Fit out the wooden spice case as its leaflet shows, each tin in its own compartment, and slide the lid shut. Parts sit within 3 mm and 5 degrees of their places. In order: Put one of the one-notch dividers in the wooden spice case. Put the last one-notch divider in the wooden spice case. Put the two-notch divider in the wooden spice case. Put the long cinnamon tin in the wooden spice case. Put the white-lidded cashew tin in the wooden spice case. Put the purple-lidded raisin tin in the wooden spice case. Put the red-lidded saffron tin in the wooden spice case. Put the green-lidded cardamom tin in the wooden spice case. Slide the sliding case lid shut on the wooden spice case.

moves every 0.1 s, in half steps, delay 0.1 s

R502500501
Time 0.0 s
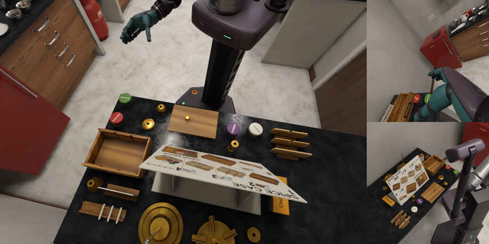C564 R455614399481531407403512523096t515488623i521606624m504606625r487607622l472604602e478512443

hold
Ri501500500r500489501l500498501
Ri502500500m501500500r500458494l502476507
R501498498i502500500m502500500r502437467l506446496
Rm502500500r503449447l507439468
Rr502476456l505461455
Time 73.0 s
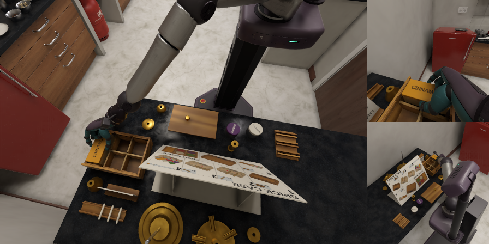C564 R420658299483580443402494521032t514514624i515578625m506545563r490542556l478542551e511560359

R502508501t503514498r500501500
hold
hold
R504500502t501510499i502490499
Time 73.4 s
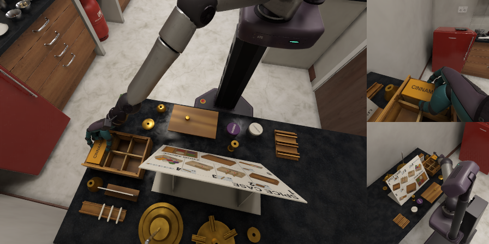C564 R420659299482580443402494521032t515514624i515578625m506545563r490543556l478542551e511561359

Rt500503500i501497500
Rt500499500i500501500
Rt499497500i499503500
Rt500497500i499504500
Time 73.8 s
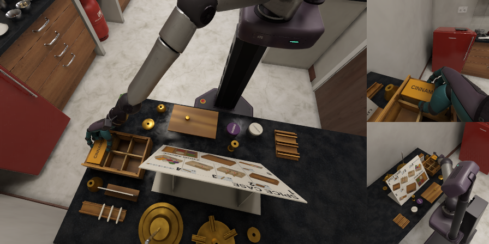C564 R420659299482580443402494521035t515512624i515579625m506545563r490543556l478542551e511561359

Rt500498500
Rt500499500
Ri499503500
hold
R501498503
hold
R501492503i499502500
R502486501
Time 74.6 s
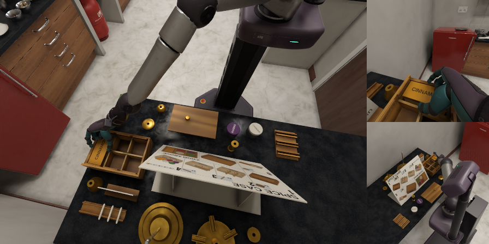C564 R420659299482580443402494521039t515510624i514583625m506545563r490543556l478542551e511561359

R502474501i500502500m500500501r500499500
R502466501t500501500i501500500m500499505r500500503l500499501
R504458502m500498507r500498506l501498505
R504458502m500499507r500499504l500498504
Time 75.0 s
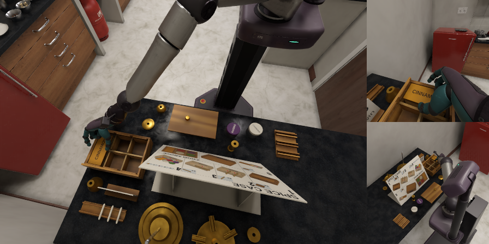C564 R420654299482580443402494521038t515510624i515584625m506543568r490542559l478541552e512556359

R504470502m500500506r500498505l501499506
Rr500499505
Rl501500504
Rm500500501l500500502
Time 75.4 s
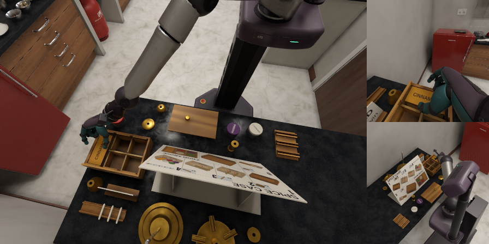C564 R420651299482580443402494521038t515511624i515583625m506543573r490540565l479540558e512553359

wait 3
R504496502
R505496503
hold
R504498502
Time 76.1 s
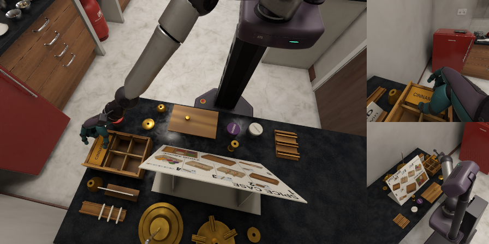C564 R420651299483580443402494521038t515511624i515583625m506543574r490540566l478539559e512553359

hold
hold
R522492505t500495500i500504500
R547486509
R581480514
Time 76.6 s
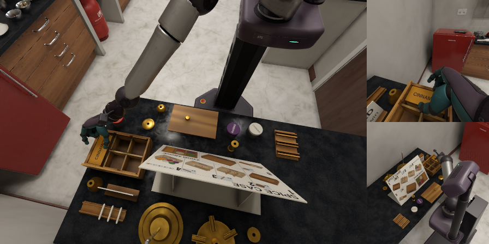C564 R422650299482580443403494521041t515508624i515585625m506543574r490540566l478539559e512549361

R609480517501498498500
R627484517
R633488518e509434525
R633490518e513444518
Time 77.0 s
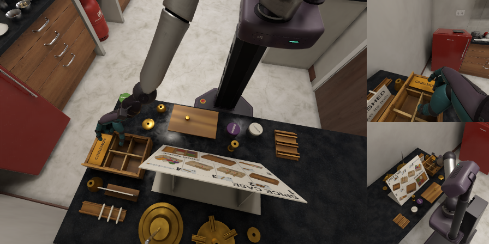C564 R441647302483580443402494521044t515506624i515587625m506543574r490540566l478539559e513536365

R632492520
R632494520
R635496519499498497500
R632496520
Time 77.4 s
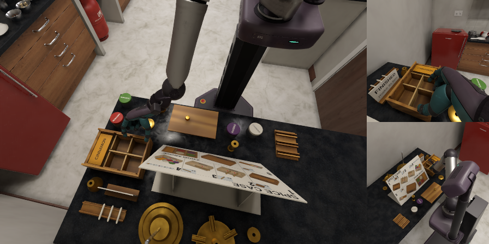C564 R464646305483580443402494521044t515506624i515587625m506543574r490540566l478539559e516528366

R632498520
R632498520
R632500520
R632498520501500498500e521494473
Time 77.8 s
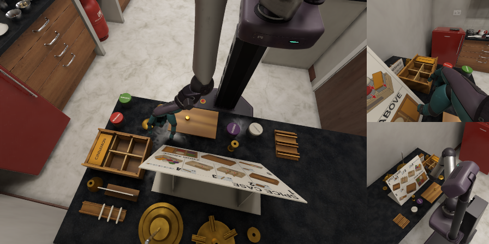C564 R488646309484580442402495520044t515506624i515587625m506543574r490540566l479539559e521524362

R631500522
R631500522
R632502520499498497500
R630502519
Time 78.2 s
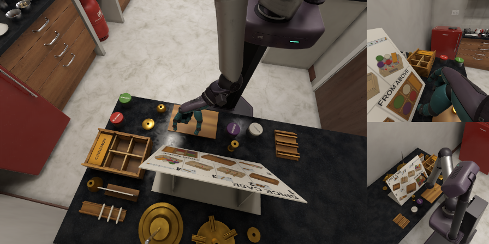C564 R511646312485581443402496520044t515506624i515587625m506543574r490540566l479539559e525525356

R630502519
R629504521e536536440
R630504519e540542437
R629504521e546548434
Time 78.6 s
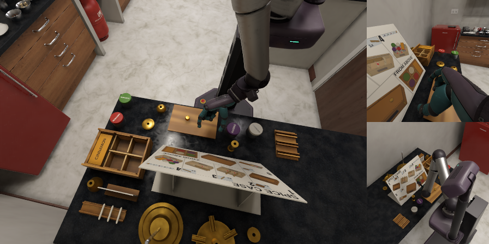C564 R534646315486581442402497520044t515506624i515587625m506543574r490540566l479539559e532530345

R630504519501498498500e556550432
R631508522e564558430
R629510521e572566432
R629512521
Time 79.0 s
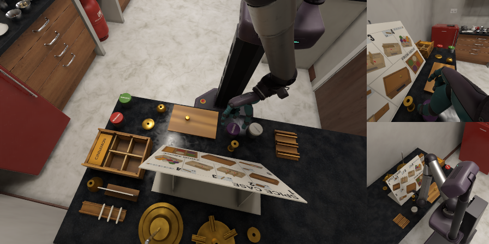C564 R558647318487581443402498519044t515506624i515587625m506543574r490540566l479539559e542540333

R624514518
R603518516
R577520513499500497500
R543514509
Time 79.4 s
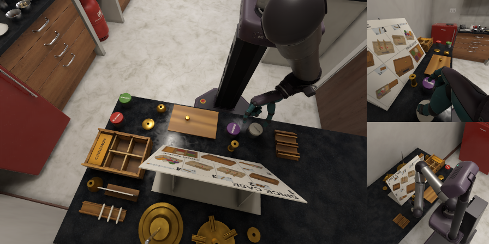C564 R579650321487581443402497519044t515506624i515587625m506543574r490540566l479539559e556551324

hold
hold
hold
hold
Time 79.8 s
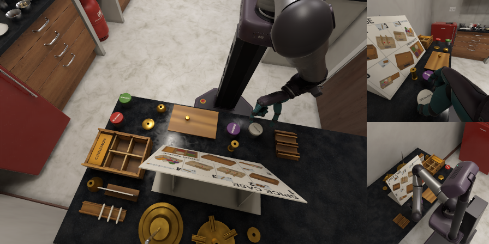C564 R582651322488581443402499519044t515506624i515587625m506543574r490540566l479539559e558553323

hold
R497500501
R496500500
hold
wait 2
